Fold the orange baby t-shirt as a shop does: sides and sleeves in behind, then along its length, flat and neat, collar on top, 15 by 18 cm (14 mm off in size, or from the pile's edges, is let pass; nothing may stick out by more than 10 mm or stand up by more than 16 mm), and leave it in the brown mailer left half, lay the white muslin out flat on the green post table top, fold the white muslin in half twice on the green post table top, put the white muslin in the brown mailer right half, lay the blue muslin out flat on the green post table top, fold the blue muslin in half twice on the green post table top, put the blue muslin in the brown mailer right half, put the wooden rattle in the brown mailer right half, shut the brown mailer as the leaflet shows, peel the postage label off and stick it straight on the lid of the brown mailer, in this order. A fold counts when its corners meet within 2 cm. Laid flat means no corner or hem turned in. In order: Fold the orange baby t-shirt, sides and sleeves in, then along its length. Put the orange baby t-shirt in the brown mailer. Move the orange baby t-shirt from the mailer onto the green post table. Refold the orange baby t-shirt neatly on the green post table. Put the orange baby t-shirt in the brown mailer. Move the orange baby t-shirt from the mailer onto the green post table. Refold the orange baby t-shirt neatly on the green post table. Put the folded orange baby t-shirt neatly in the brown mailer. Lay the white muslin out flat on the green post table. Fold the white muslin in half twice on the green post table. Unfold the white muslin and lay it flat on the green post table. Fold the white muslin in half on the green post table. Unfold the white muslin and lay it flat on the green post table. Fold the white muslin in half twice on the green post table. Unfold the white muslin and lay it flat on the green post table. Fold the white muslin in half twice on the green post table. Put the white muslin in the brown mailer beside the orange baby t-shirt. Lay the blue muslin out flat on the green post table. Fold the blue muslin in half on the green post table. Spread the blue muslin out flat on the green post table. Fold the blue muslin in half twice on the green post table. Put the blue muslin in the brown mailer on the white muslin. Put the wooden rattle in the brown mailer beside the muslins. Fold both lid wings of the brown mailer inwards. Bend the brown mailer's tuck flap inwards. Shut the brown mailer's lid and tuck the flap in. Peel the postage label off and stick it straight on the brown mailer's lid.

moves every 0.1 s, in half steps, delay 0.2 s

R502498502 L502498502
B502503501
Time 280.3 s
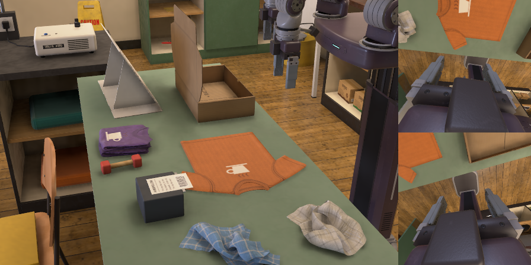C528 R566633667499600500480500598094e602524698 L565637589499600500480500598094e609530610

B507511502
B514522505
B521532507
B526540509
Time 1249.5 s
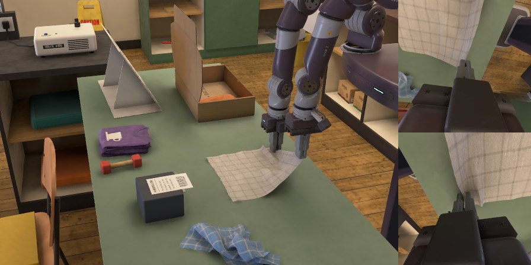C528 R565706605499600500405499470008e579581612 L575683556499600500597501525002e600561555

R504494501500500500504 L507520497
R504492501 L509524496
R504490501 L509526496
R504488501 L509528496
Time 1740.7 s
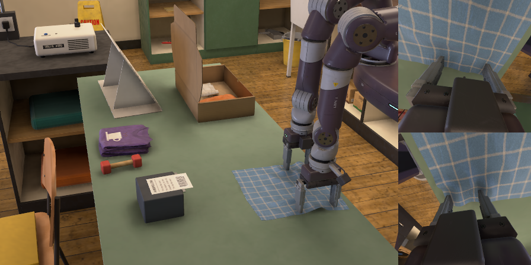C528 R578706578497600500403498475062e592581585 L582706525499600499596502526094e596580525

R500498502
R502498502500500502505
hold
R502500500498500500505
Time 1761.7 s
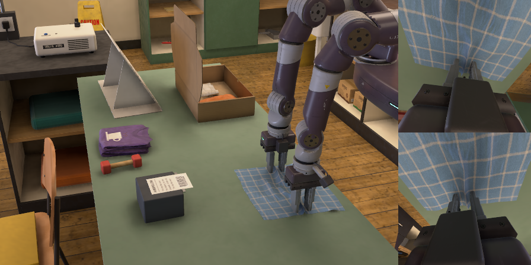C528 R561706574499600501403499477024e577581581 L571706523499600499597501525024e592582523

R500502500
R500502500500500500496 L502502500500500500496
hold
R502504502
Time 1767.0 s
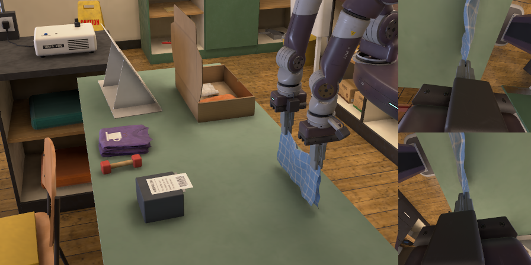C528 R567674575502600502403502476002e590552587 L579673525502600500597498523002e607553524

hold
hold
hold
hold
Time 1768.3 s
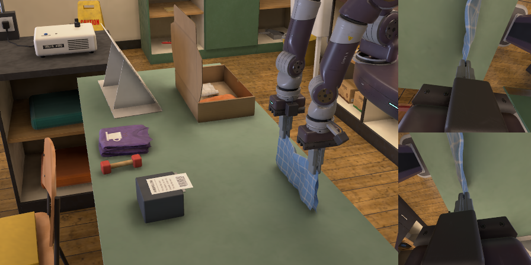C528 R565678575499600501403499476002e587557586 L577678524499600499597501523002e604557524

R477520494 L477522494
R477520494 L477520494
R474518493 L477518494
R474518493 L475518495
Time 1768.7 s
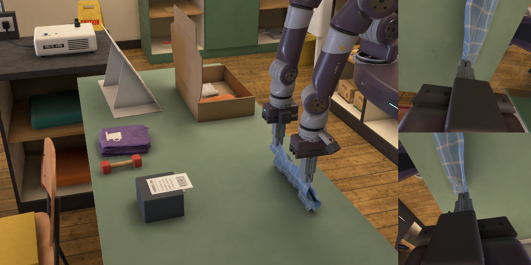C528 R560684574499600501403499476002e583562585 L571683523499600499597501523002e600563523

R474518493 L474518493
R475520495 L474520493
R477520494 L477520494
R477520494 L477520494
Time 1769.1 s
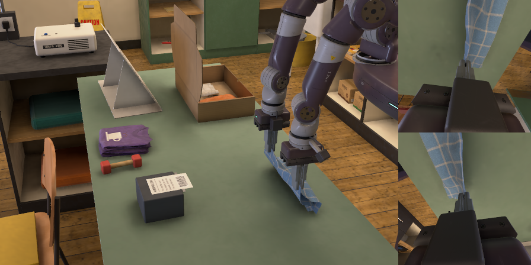C528 R553688572499600501403499475002e579568584 L565688522499600499597501523002e596569522

R477520494 L477520494
R478522494 L477522494
R477522494 L478522494
R477520494 L477520494
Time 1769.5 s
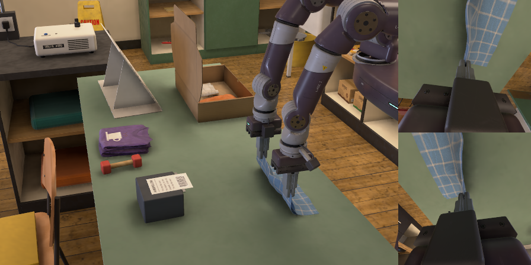C528 R548693571499600501403499476002e576574583 L559693520499600499597501523002e592575521

R477520494 L477520494
R477522494 L478522494
R477520494 L477520494
R478518494 L477518494
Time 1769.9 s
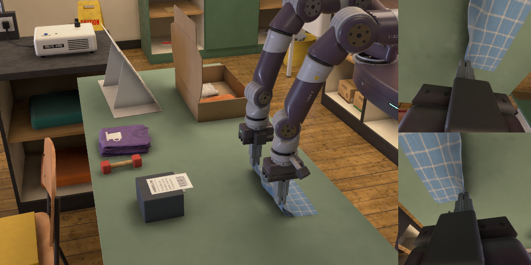C528 R542699569499600501403499475002e573581583 L554698519499600499597501523002e589582520

R481516495498500502500 L481516495
R483512497499500506500 L483512497499500506500
R487506496500500508500 L487506498498500509500
R495502497 L496502499
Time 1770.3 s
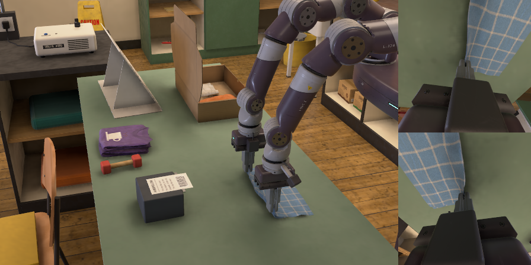C528 R537703568498600500403498476002e571586582 L549702518498600499597502523002e588587519

R500500500498500502500
hold
hold
R500500500500500500510 L498500500500500500510
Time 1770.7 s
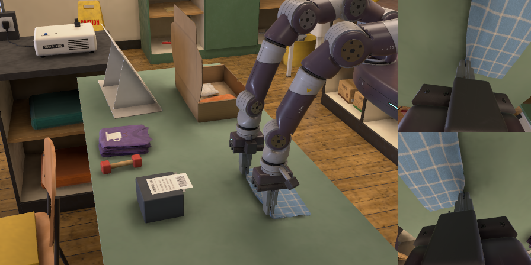C528 R536704568495600500403495476002e571586582 L547703517495600498597505523002e588587520

R498502498500500500517 L496502499500500500517
R496502499 L496502499
R496500499500500500509 L496500499500500500509
R493498497 L494498499
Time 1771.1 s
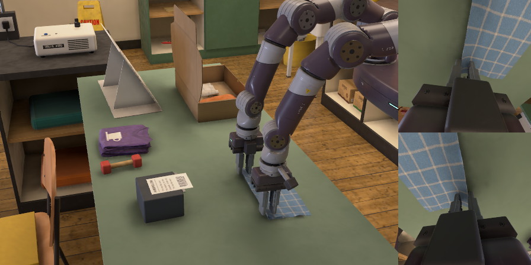C528 R535704568495600500403495476019e571587582 L547704517495600498597505523019e587588519

R493498497500500500510 L493498497500500500510
R491498498 L491498498
R491494498 L489494498
R494484499 L494484499500500502500
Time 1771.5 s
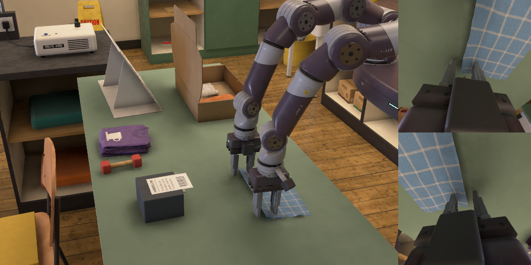C528 R533705567495600500403495476038e570589582 L545704517496600498597505523038e587590519

R498472500498500502500 L500472498
R500458500 L502458498498500502500
R500452498500502502506 L500450498498500502503
R502460498500512502500 L503454495502500502500
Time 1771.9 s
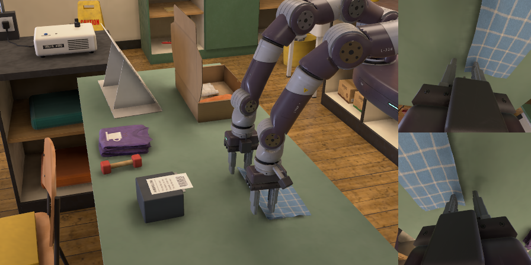C528 R532700567494600499403494476038e571584583 L543700516495600498597506523038e588585519

R507470497500524500504 L507462493506500501500
R511474494500530498500 L510468488508500500500
R517476493499532496504 L515470481510500498500
R521478490500534498500 L520472478510500498500
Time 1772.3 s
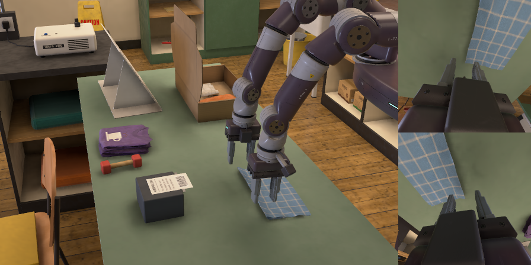C528 R532692566494600500401494488048e573578583 L544690515493600501597507524041e590577516

R522480488500534498504 L522474476508500499500
R526484487499532496500 L525478473508500499500
R526486487499532496505 L525480471508502500503
R526490487500534498500 L525480473508502500500
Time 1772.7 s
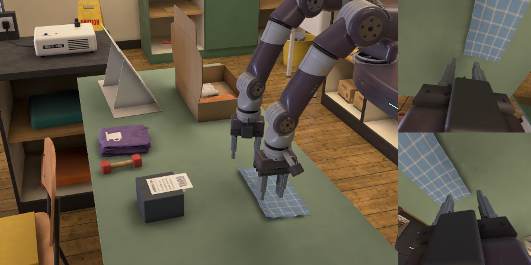C528 R536688563495600500401495514056e576573581 L548684509494600507597504524041e593572510

R524490485500534498504 L527482472508500499500
R524494485500532498500 L526484475508500499500
R522496488500532498504 L522484477508500499503
R518498486498532498500 L523486481508500500500
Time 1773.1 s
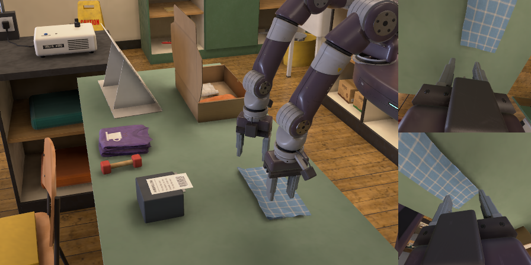C528 R542686560498600501408497539065e578571579 L554681503494599514597503523044e597568504

R516498487498532500504 L521488482509500502500
R516498487500532500500 L521488482508500500500
R516498487500534500504 L523488483506500501505
R515500485500534500500 L523490483507500503500
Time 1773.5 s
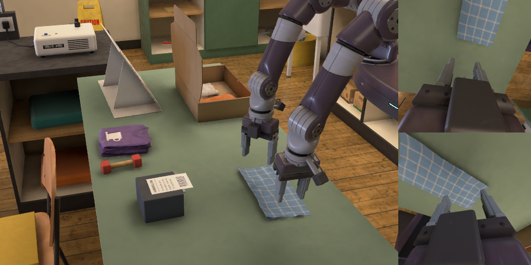C528 R545686557498600501421498561073e580571577 L558678498493598520597502523047e601566499

R516500487498532500504 L521490484509500502500
R516500487498532500500 L521488484508500500500
R515498485500532500504 L522490486508500500505
R515498485500532500500 L522492486509500502500
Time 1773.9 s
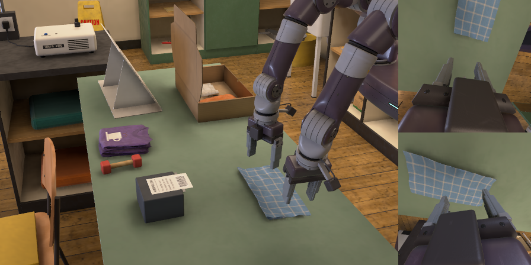C528 R548686553498600501439498580081e582571574 L563676494492596526597502523052e604564495

R513498485498532500503 L522490486509500502500
R514498487498530500500 L522490486506500501500
R512498490500526500500 L520492488506500501503
R511498492500522500500 L515492491504500501500
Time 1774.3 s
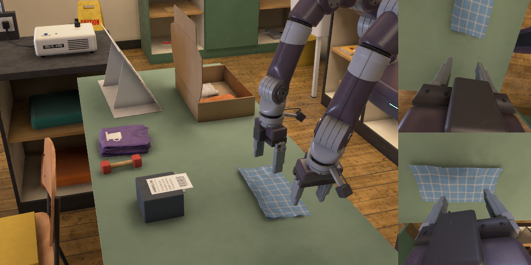C528 R551686550498600501461499592088e584570572 L567674490490594532597502524057e608563490

R507500493498516500500 L509494494504500501500
R504500497498508500500 L506496497502500500500
R502498502500502500503
hold
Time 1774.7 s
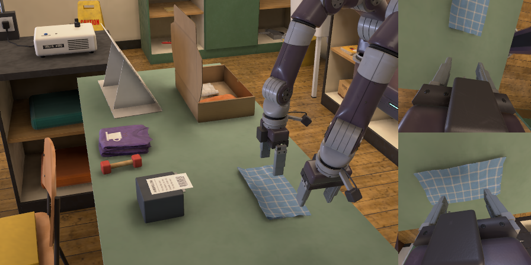C528 R553686547498600500476499597088e585571571 L570673488490593536597502524060e609563488

hold
hold
hold
hold
hold
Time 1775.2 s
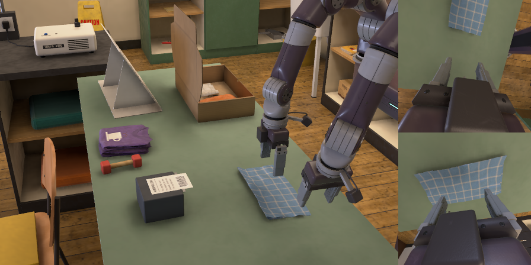C528 R553686547498600501476499597091e585570571 L570673488490593536597501523060e609563488

R501498504 L503498504
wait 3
R502508502
R504520499
R504530497
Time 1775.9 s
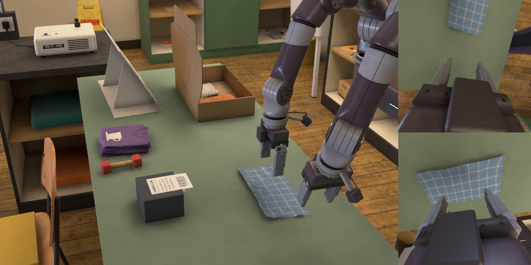C528 R553686548498600501476499597091e584571571 L570673488490593536597501523060e609563488

R504534497
R504542499
R504546499
R502544500
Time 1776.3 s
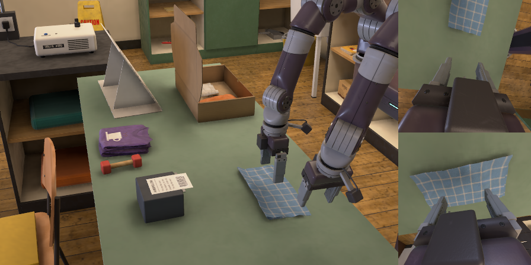C528 R554694547499600501476499597091e583578568 L570673488490593536597501523060e609563488

R500538502
R500530502
R500520502
R502510502
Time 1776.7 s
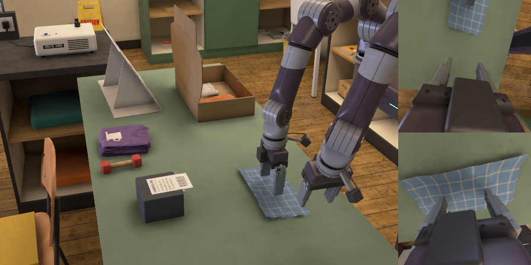C528 R554703547499600501476499597091e581586567 L570673488490593536597501523060e609563488

hold
R503498504500498500497
R501498504500498500509
hold
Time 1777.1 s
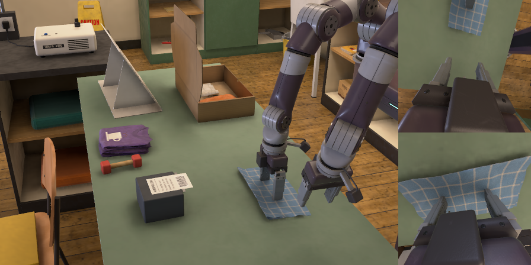C528 R554706546498600501476499597091e581587567 L570673488490593536597501523060e609563488

hold
hold
R502498502
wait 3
R502502502
R502504500
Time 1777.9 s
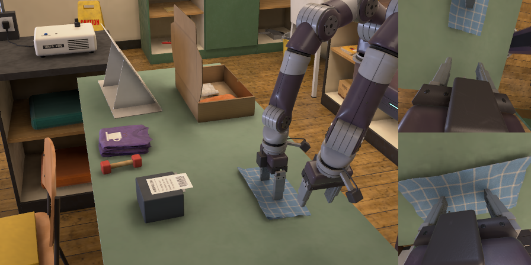C528 R554705547498600501475499597090e581587567 L570673488490593536597501523060e609563488

R502504500
R502506502
hold
R503504504500500500495 L500498502
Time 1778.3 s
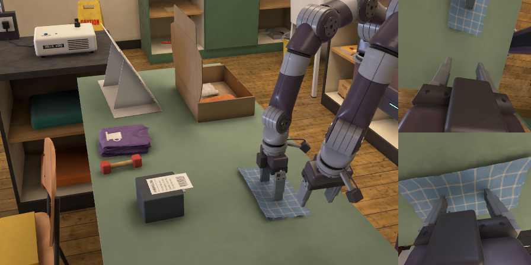C528 R554706546498600500475499597090e581588567 L570673488490593536597501523060e609563488

hold
R503504504
hold
R503504504502500502495
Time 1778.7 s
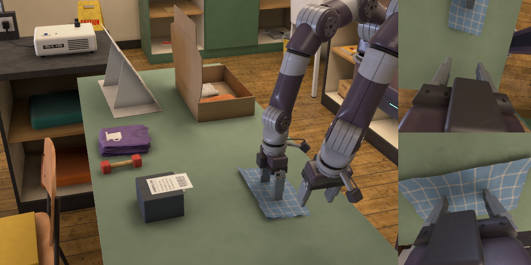C528 R554706546499600500475500597085e581588567 L570673488490593536597501523060e609563488

R503506504
R503506504502500500495
hold
R503504506
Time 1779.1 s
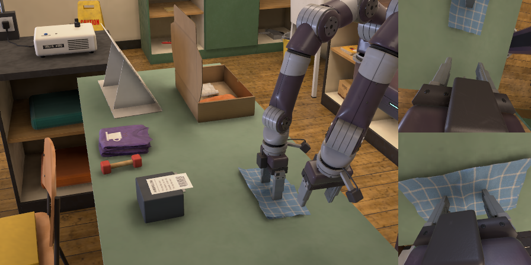C528 R554706546499600500475500597075e581588567 L570673488490593536597501523060e609563488

hold
R503504506502500502495
hold
R503506506502500500494
hold
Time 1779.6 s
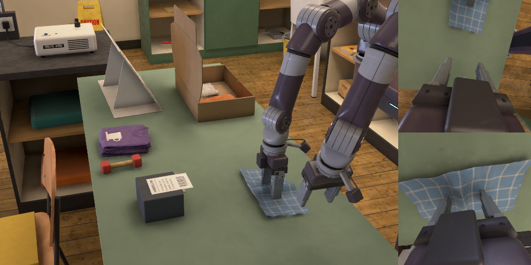C528 R554706546498600500475500597070e581588567 L570673488490593536597501523060e609563488

R501504506502500500495
hold
R503506504502500502495
hold
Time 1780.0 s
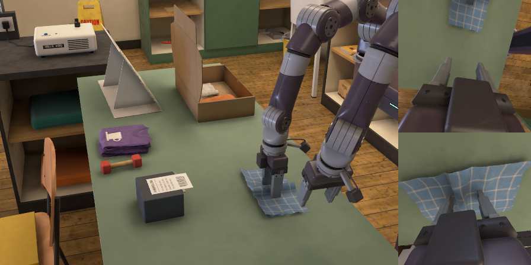C528 R554706546499600500475500597059e581588567 L570673488490593536597501523060e609563488

R503504506
hold
R503504504502500500495
hold
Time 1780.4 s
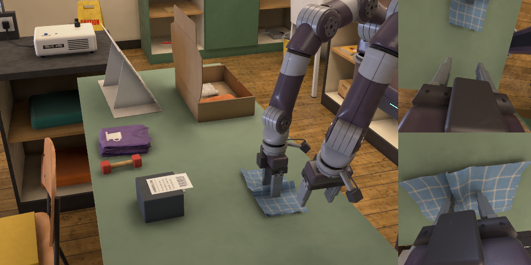C528 R554706546498600500475500597054e581588567 L570673488490593536597501523060e609563488

R503506506
hold
R503504506500500500495
hold
R503504504502500502495
